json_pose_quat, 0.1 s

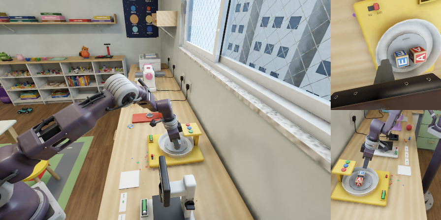R 674 -107 89, 19 -15 -97, 69 72 3, 0. Camera 182 -406 650, 68 52 -51, 60 -80 0
{"arm": {"position": [0.674, -0.107, 0.089], "rotation": [0.118, 0.369, 0.921, -0.033], "gripper": 0.000}}

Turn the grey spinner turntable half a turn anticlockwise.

{"arm": {"position": [0.657, -0.093, 0.137], "gripper": 0.040}}
